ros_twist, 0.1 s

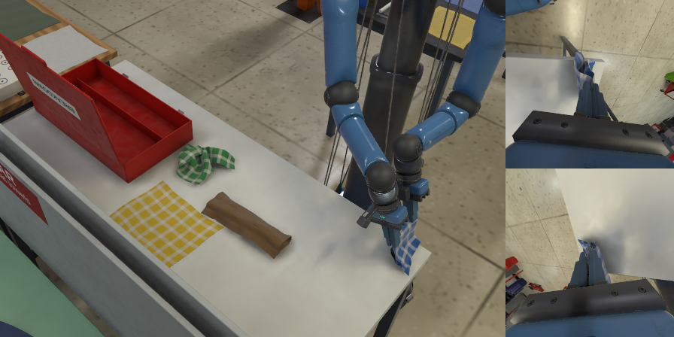R 513 105 96, 13 36 -92, -38 -84 -38, 7. L 418 141 108, 25 30 -92, 38 85 38, 3. Base. Camera 1490 -23 1305, -66 -20 -72, -31 95 3

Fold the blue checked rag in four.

right_twist: {linear: {x: 0.054, y: 0.050, z: 0.079}, angular: {x: -0.25, y: 0.11, z: 0.00}}
right_gripper: {position: 0.006}
left_twist: {linear: {x: 0.055, y: 0.047, z: 0.080}, angular: {x: -0.23, y: 0.09, z: -0.01}}
left_gripper: {position: 0.000}
cmd_vel: {linear: {x: 0.000, y: 0.000}, angular: {z: 0.00}}
